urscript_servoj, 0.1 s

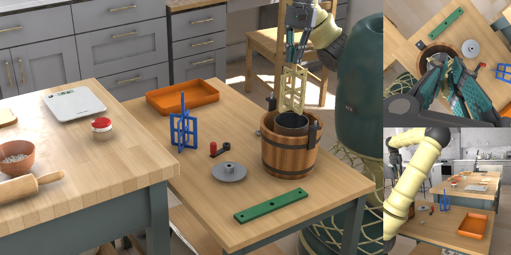R joints 149 25 72 108 131 73 42, 554 80 397, 26 17 -95, 53 -85 0, 11. Torso joints 405. Camera 1530 1201 1010, -42 -76 -50, -87 50 -2
servoj([2.6087, 0.4366, 1.2603, 1.8851, 2.2911, 1.2702, 0.7401])
rq_move(231)
set_torso([0.405])

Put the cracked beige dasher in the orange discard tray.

servoj([2.6408, 0.4665, 1.2575, 1.8466, 2.3141, 1.3418, 0.7280])
rq_move(254)
